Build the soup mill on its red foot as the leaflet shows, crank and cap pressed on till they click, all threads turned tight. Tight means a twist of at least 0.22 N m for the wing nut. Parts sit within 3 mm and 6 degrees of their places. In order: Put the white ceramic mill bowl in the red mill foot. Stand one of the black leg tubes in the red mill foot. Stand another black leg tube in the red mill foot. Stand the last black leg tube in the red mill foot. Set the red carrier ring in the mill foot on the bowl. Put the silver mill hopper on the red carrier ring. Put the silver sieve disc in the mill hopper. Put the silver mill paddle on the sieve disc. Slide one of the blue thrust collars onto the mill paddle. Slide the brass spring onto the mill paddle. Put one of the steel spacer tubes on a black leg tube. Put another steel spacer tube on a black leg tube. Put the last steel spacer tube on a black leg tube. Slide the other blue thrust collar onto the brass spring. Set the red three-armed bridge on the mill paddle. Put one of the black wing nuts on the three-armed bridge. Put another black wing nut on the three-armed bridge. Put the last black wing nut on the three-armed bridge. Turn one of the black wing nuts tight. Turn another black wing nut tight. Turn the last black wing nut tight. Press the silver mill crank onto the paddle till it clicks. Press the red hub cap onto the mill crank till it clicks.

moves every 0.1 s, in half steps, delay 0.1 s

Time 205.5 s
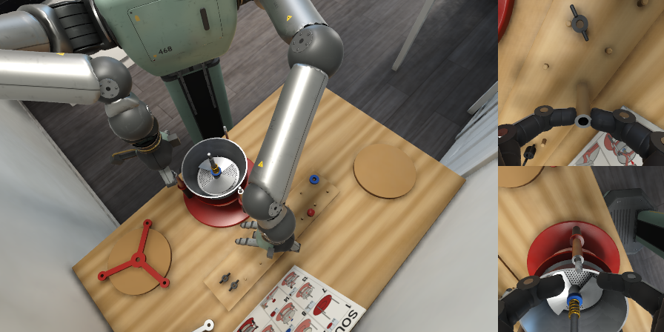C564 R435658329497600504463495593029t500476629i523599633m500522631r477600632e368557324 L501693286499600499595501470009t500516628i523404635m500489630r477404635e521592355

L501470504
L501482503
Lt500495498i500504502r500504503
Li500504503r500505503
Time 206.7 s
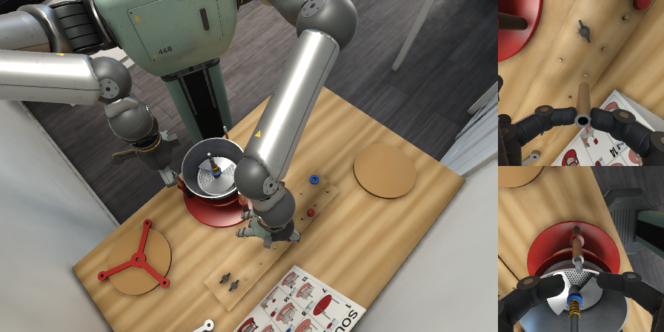C564 R435659329497600504463495593029t500476629i523599633m500522631r477600632e368557324 L499674290499600499595500470009t500516629i523418643m500490630r477417643e526579359

L478412556e515438532
L472422569501500503500i500501500r500504502e515430540
L468442582e521444540
L462456593502498501500e528462536
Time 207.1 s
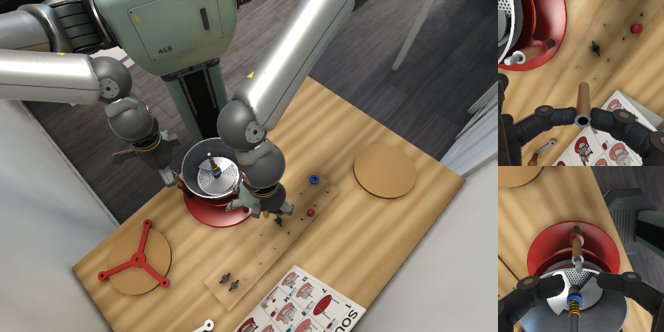C564 R435659329497600504463495593029t500476629i523599633m500522631r477600632e368558324 L493653304499600499595501470009t500516629i523422645m500490630r477421645e532562370

L462466595502498501500e528472532
L461470597503498503500e518462537
L460474599e515464538
L458478600e516478530
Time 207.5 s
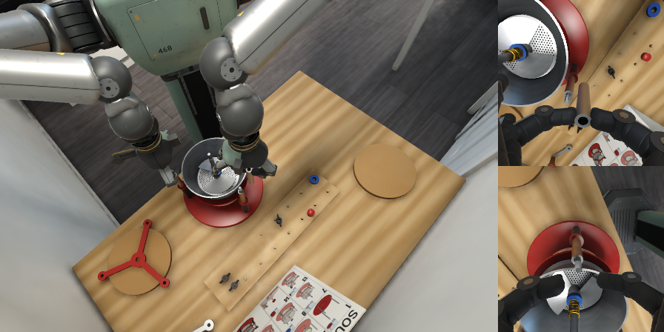C564 R436659330497600504463495593029t500476629i523599633m500522631r477600632e368557324 L484646325498600499596502471009t500516629i523422645m500490630r477422645e537554378

L456482599e516488522
L458484598503498503500e513490519
L458486598
L461488590
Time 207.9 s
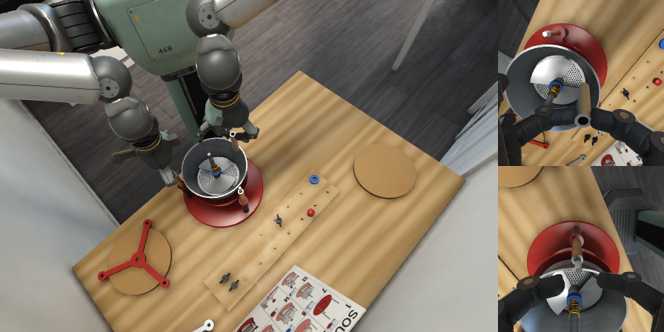C564 R435658330497600504463495593029t500476629i523599633m500522631r477600632e368557324 L476643344497600500596503472009t500516629i523422645m500490630r477422645e540551382

L468490576
L478492556
L488496530
hold
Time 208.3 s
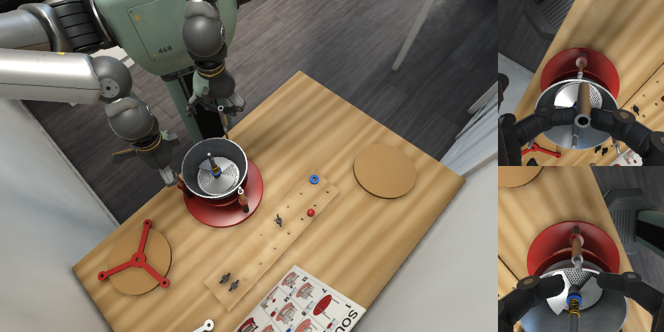C564 R435658330497600504463495593029t500476629i523599633m500522631r477600632e368557324 L469641361497600500596503472009t500516629i523422645m500490630r477422645e540550384

hold
L499498502
hold
hold
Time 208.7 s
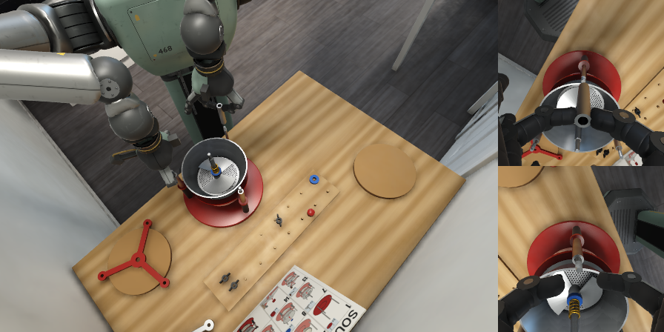C564 R436659329497600504463495593029t500476629i523599633m500522631r477600632e368557324 L469641361496600501596504472009t500516629i523422645m500490630r477422645e540550384

L499498504
hold
hold
hold
L499502502
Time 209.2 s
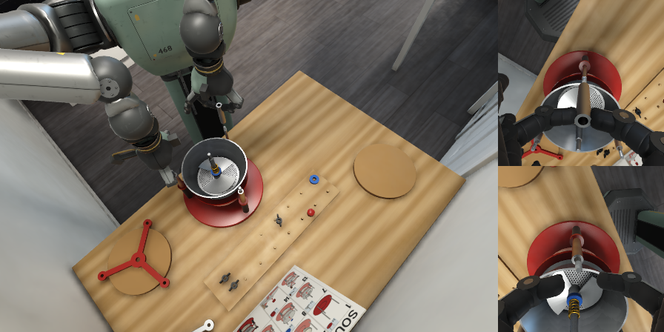C564 R435658330497600504463495593029t500476629i523599633m500522631r477600632e368557324 L468641361496600501596504472009t500516629i523422645m500490630r477422645e540550384

L499506502
L498508499
L498510499
L499510502
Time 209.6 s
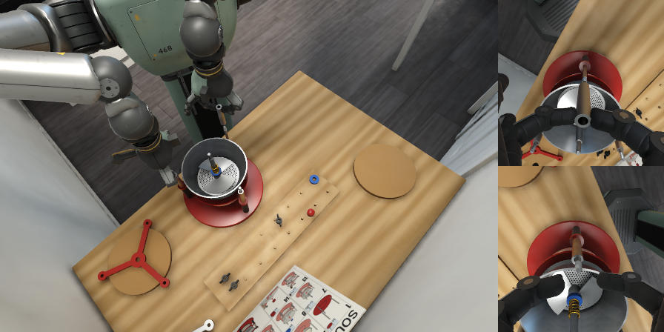C564 R435658330497600504463495593029t500476629i523599633m500522631r477600632e368557324 L468643360496600501596504472009t500516629i523422645m500490630r477422645e540551383

L501510503
L501510503
L501510503
L501510503
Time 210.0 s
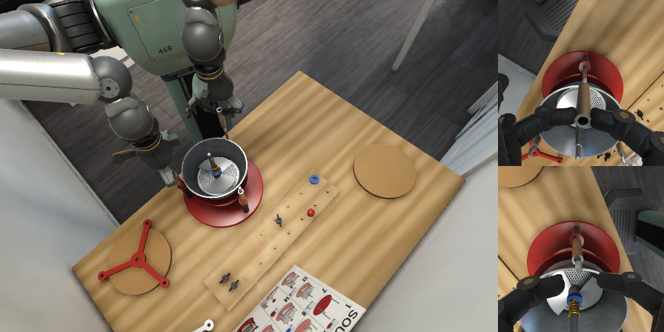C564 R435658330497600504463495593029t500476629i523599633m500522631r477600632e368557324 L468645360496600501596504472009t500516629i523422645m500490630r477422645e540552382

L499510504e497500497
L499510504
L499508502
L501510503
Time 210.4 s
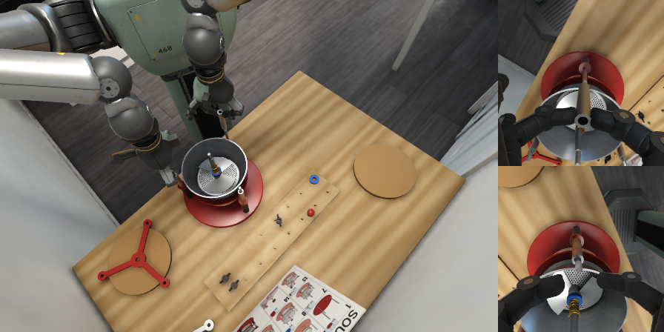C564 R435658330497600504463495593029t500476629i523599633m500522631r477600632e368557324 L468647360496600501596504472009t500516629i523422645m500490630r477422645e539552381

L501510503
L501508503
hold
hold
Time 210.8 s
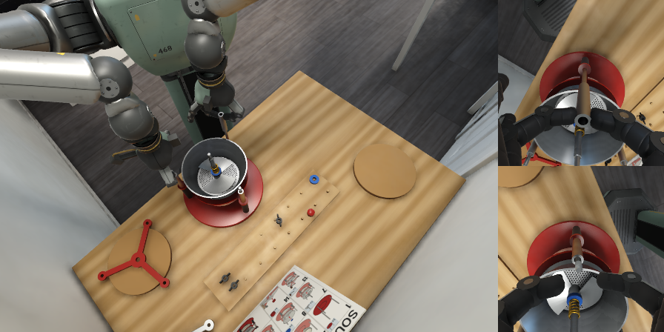C564 R435658329497600504463495593029t500476629i523599633m500522631r477600632e368557324 L468650360496600501596504472009t500516629i523422645m500490630r477422645e539553380

hold
L499516504
L499538504
L499550502
L501552503
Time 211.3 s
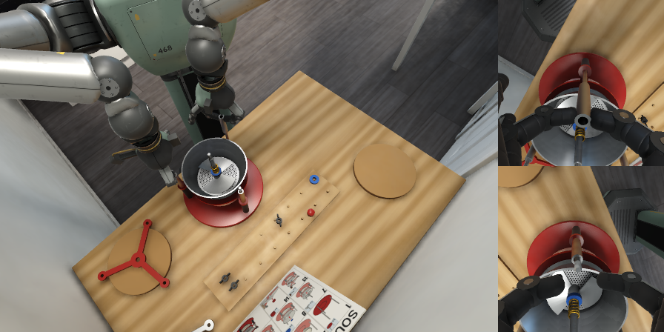C564 R435658330497600504463495593029t500476629i523599633m500522631r477600632e368557324 L468655360496600501596504472009t500516629i523421645m500490630r477422645e538557376

L501554503
L501554504e491530476
L499546504
L499536502500500500500
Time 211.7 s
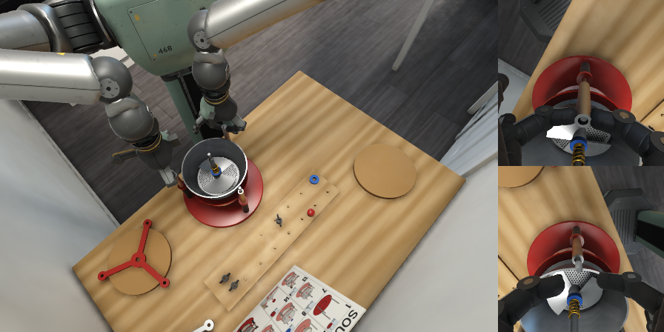C564 R435659330497600504463495593029t500476629i523599633m500522631r477600632e368557324 L468667360496600501596504472009t500516629i523422645m500490630r477422645e536564371

L501520503
hold
hold
hold
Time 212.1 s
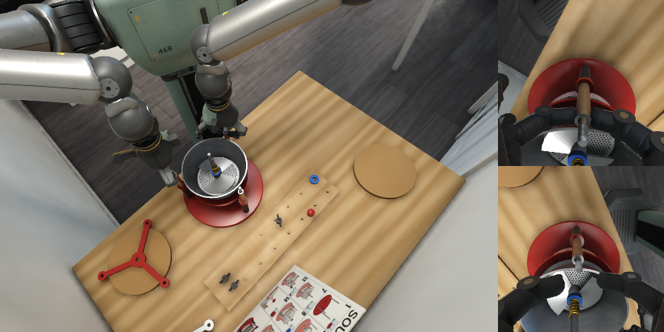C564 R435658330497600504463495593029t500476629i523599633m500522631r477600632e368557324 L468671360496600501596504472009t500516629i523421645m500490630r477422645e536566369

hold
Li500501500m500509494
L502500501
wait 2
R479486502 Lt500496499m500507496
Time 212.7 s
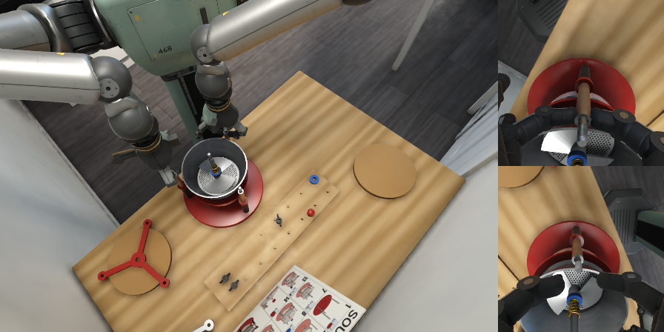C564 R435658330497600504463495593029t500476629i523599633m500522631r477600632e368557324 L468671360496600501596504472009t500516629i523423645m500490630r477422645e536566369

R456472501499500497500 Lt500499500m500503499
R435460500497500497500 Lt500501500m500501500
R422452501496500499500 Lm500500499
R420450500496500499500e411504549 Lt500501500m500500499
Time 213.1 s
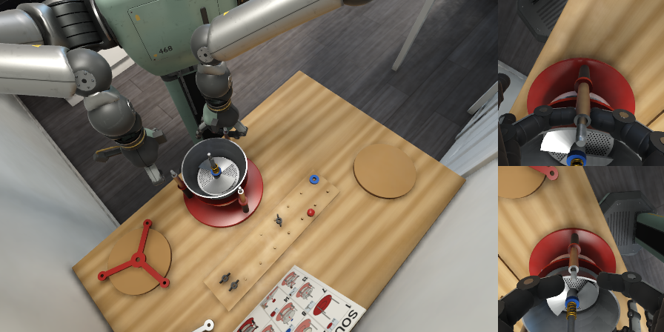C564 R425652329499600502463497593029t500476629i523599633m500522631r477600632e351558331 L468671360496600501596504472010t500517629i523423645m500489631r477422645e536566369

R427454500e417508549 Lt500501500m500499500
R441462502498500499500 Lt500503500i500498499m500497500r500498499
R458472501 Lt500508500i500491496m500491500r500491495
R479484502 Lt500509500i500487493m500490500r500486492
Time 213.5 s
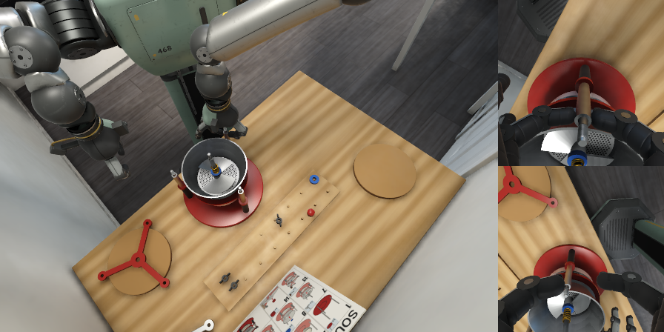C564 R411644328500600500463500593029t500476629i523599633m500522631r477600632e338560338 L468671360496600501596504472013t500518629i523422645m500487630r477422645e536566369

L501494503t500505500i500483490m500493500r500486492
L503472503t500501500i500485490r500487491
L503450503t500498500i500488492r500488491
R501498504 L510438501t500502500m500497500
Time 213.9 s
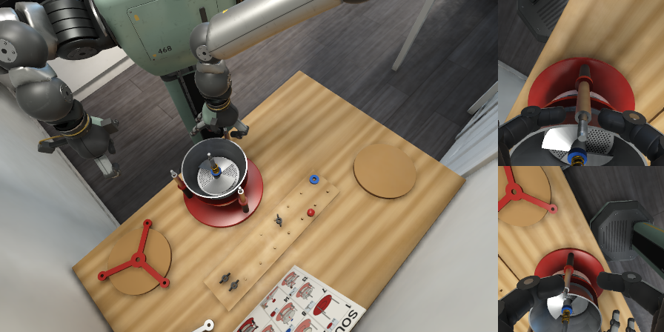C564 R408642328500600500463500593029t500476629i523599633m500522631r477600632e336561340 L468669360496600501596504472029t500525629i523405635m500478630r477407637e537564371

L525440495t500505500i500497497m500494500
L555462484i500498498r500498498e542480545
L584486474501502498500i500497497
L599504471499502497500r500499499
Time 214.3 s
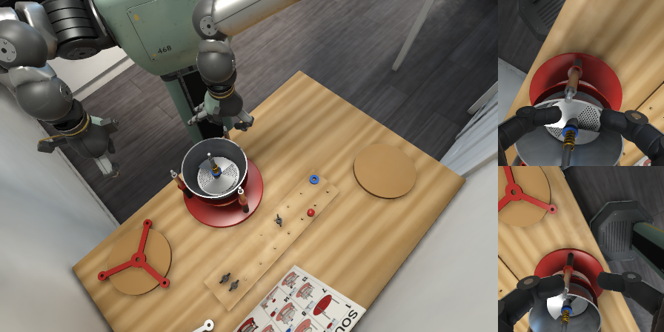C564 R408642328500600500463500593029t500476629i523599633m500522631r477600632e336561340 L474657358497600501596504472036t500527628i523401632m500474630r477399630e543558379

L602514469i500496496
L598524470
L593534473499500497500
L588546473e535530522
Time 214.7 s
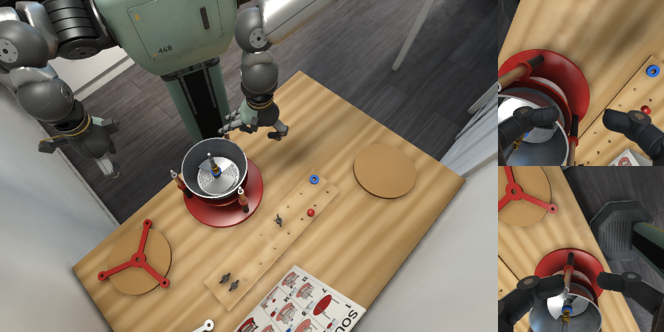C564 R408642328500600500463500593029t500476629i523599633m500522631r477600632e336561340 L496660351497600501596503471039t500529628i523400631m500472630r477398629e557563388

L584556474499502497500e531536514
L574566477e527540507
L567576479e521544498
L560582481496500499500
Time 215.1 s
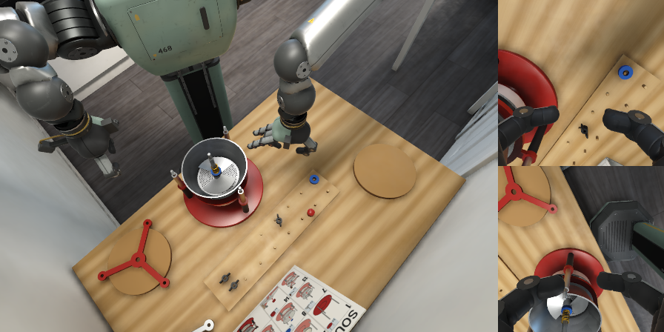C564 R408642328500600500463500593029t500476629i523599633m500522631r477600632e336561340 L515673345498600501595502470039t500530628i523400631m500472630r477398629e564570392

L560584483497500497500
L560578481e518558495
L560572481e519562500
L543562489498502499500
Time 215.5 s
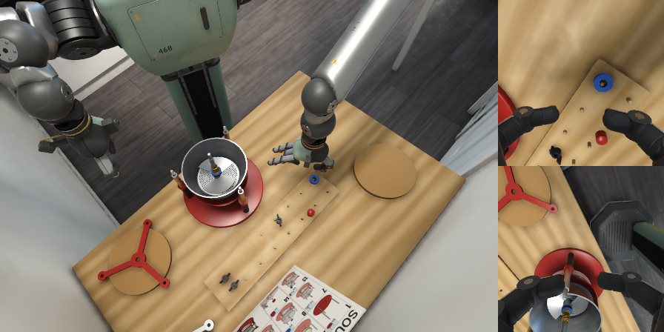C564 R408642328500600500463500593029t500476629i523599633m500522631r477600632e336561340 L530693340500600500595500470039t500530628i523400631m500472630r477398629e569585391

L523548495
L507524498
L499506502
hold
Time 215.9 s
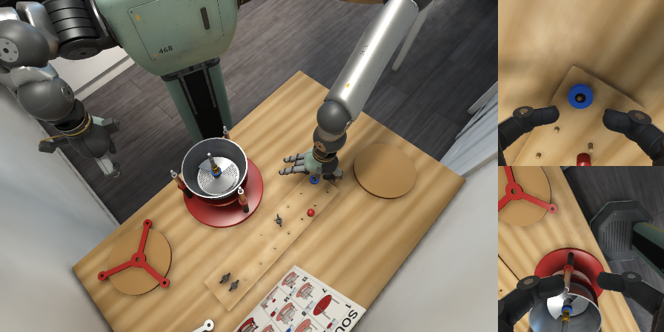C564 R408642328500600500463500593029t500476629i523599633m500522631r477600632e336561340 L535701338500600499595500469039t500530628i523400631m500472630r477398629e570590391

hold
hold
hold
L497510501
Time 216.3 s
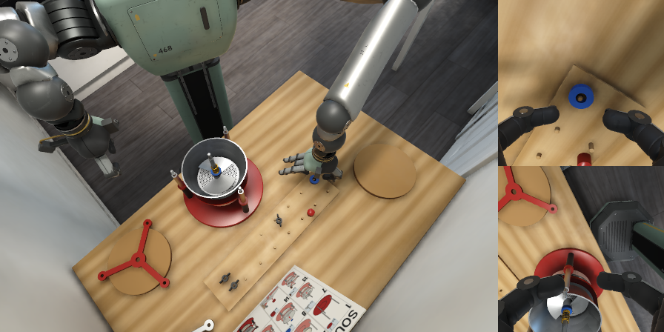C564 R408642328500600500463500593029t500476629i523599633m500522631r477600632e336561340 L535701338500600499595500469039t500530628i523400631m500472630r477398629e570590391

L497520501
L499526502
L499528502e500528494
L499526502e504532499
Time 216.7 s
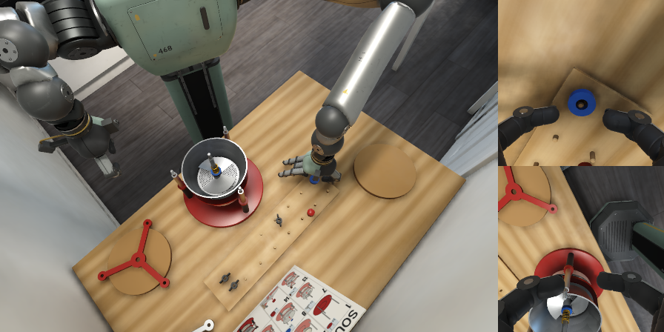C564 R408642328500600500463500593029t500476629i523599633m500522631r477600632e336561340 L535706338500600499595500469039t500530628i523400631m500472630r477398629e570592390

L499522502e503528499
L501514503
hold
Lm500500501
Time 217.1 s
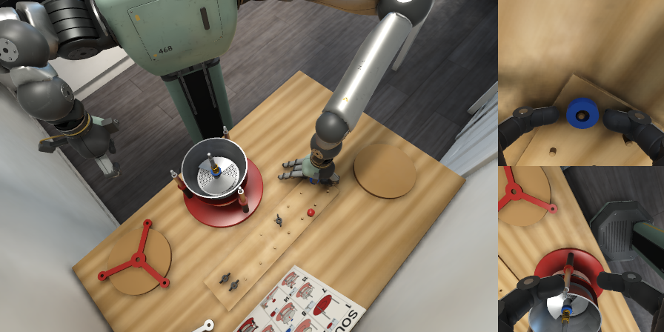C564 R408642328500600500463500593029t500476629i523599633m500522631r477600632e336561340 L535710338500600499595500469039t500529628i523400631m500472630r477398629e570597390

Lt500498501i500497498m500501501
Lt500494501m500504501
Lt500491501m500508501
Lt500489500m500511500
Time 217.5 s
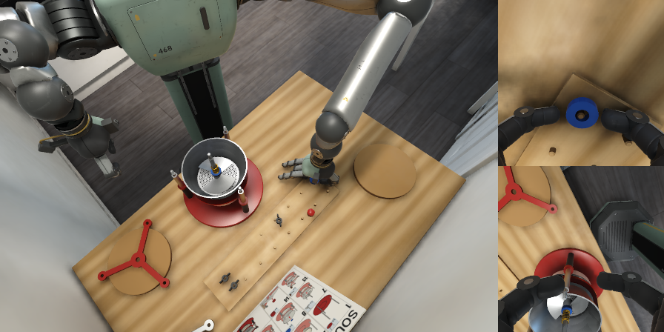C564 R408642328500600500463500593029t500476629i523599633m500522631r477600632e336561340 L535710338500600499595500469035t500527629i523398630m500474630r477398629e570597390

Lt500500499m500502499
L499502504t500498498i500504503m500507497r500504504
Lt500495496i500506505m500512493r500506505
Lt500493496i500506505m500514493r500506505
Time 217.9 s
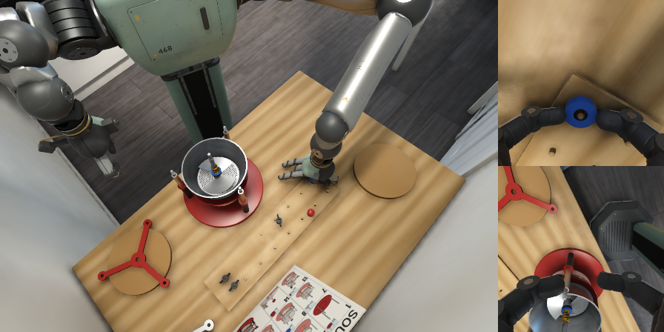C564 R408642328500600500463500593029t500476629i523599633m500522631r477600632e336561340 L535710338500600499595500469024t500522628i523401632m500480629r477400632e570598390

L499496502t500491497i500506505m500514494r500506505
L499482502t500491497i500506505r500506505
L499468502i500507505m500515494r500507505
L499464502t500491496i500507504m500516492
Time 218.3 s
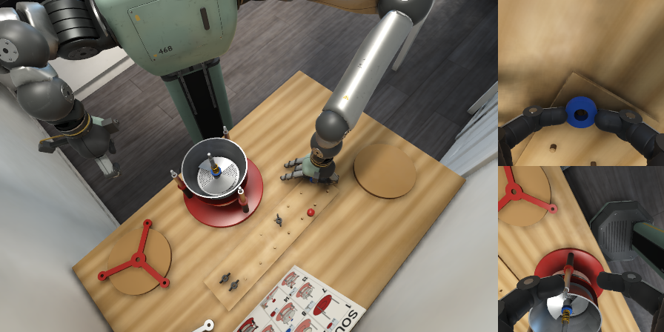C564 R408642328500600500463500593029t500476629i523599633m500522631r477600632e336561340 L535707338500600499595500469023t500521628i523408638m500480630r477408638e571596391

L499468502i500506504
L499480502i500507504r500505503
Li500507504r500505503
Li500504502r500505503
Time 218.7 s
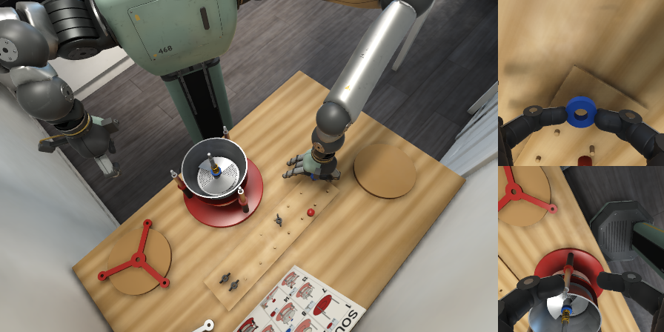C564 R408642328500600500463500593029t500476629i523599633m500522631r477600632e336561340 L535703338500600499595500469023t500521628i523415642m500480630r477412641e571594392

Li500503501r500504502
L499494502
L497472501i500503501r500502501
L491448501i500503501r500503501
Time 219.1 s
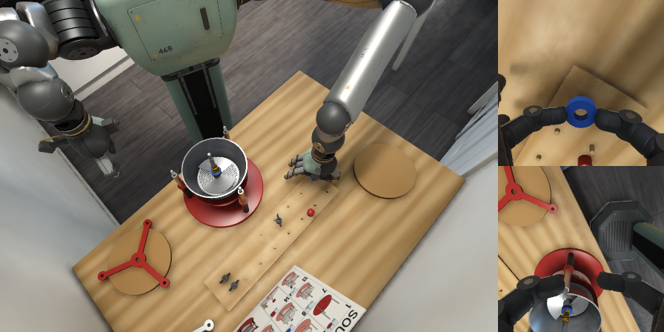C564 R408642328500600500463500593029t500476629i523599633m500522631r477600632e336561340 L535702338500600499595500469023t500521628i523419644m500480630r477417643e571593392

L468434502
L444428499500502500500
L437420499t500491497r500503501e475454480
L444414499502502501500e474448483
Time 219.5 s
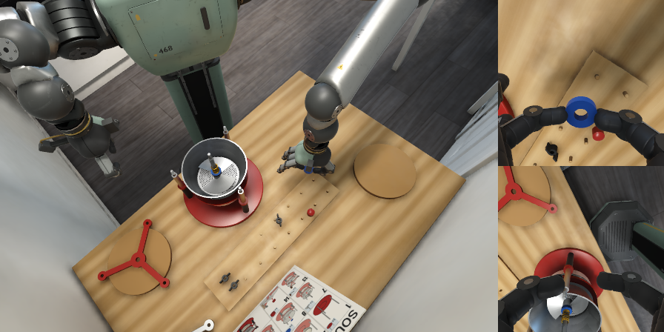C564 R408642328500600500463500593029t500476629i523599633m500522631r477600632e336561340 L526687338500600498595500468023t500521628i523422645m500480630r477420644e570587391

L444412499501502503500e473446487
L442418498501502503500e464434487
L437422499e457436482
L429424499500504500500e456448480
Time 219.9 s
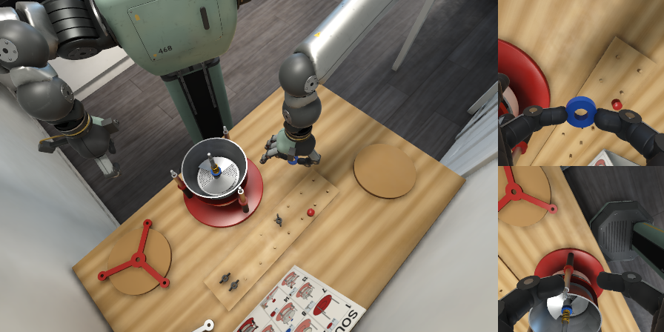C564 R408642328500600500463500593029t500476629i523599633m500522631r477600632e336561340 L514669337499600499594501467023t500521628i523422645m500480630r477422645e564574389

L423432499501504503500e450448480
L423436499501504503500e441442481
L419438497e441450479
L413446498501504503500e441464475
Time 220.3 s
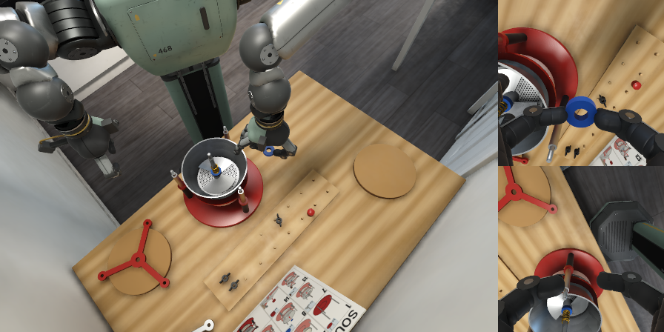C564 R408642328500600500463500593029t500476629i523599633m500522631r477600632e336561340 L496654336498600500593502464023t500521628i523422645m500480630r477422645e553561385

L411458497501504503500
L407466496499504502500
L404480497499504502500
L408490498501504503500
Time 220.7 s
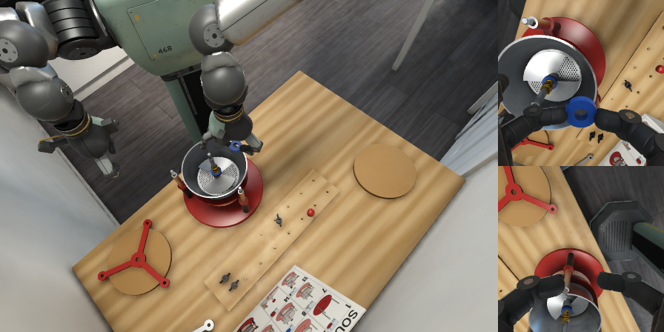C564 R408642328500600500463500593029t500476629i523599633m500522631r477600632e336561340 L473645335497600500592503461023t500521628i523422645m500480630r477422645e535554377

L425496499
L448498500499502502500
L474500502
hold
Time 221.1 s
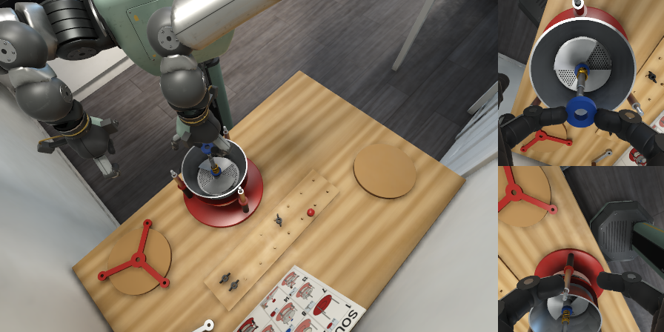C564 R408642328500600500463500593029t500476629i523599633m500522631r477600632e336561340 L461645334496600501591504460023t500521628i523422645m500480630r477422645e526555372

L503498503
hold
hold
L499504502
